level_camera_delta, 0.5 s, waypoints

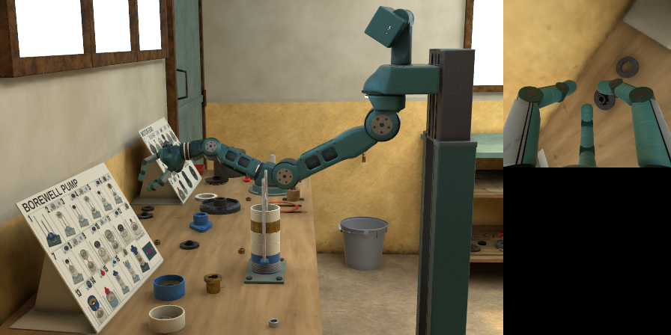R -352 457 2017, -72 70 -1, 70 72 1, 35, tips 0 -26 153, 22 13 152, -22 13 152. Base. Camera 565, 0 20 98, 100 2 0

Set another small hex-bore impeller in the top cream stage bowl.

R500521500500500500501t500499499i500500500m500500500 B500500500
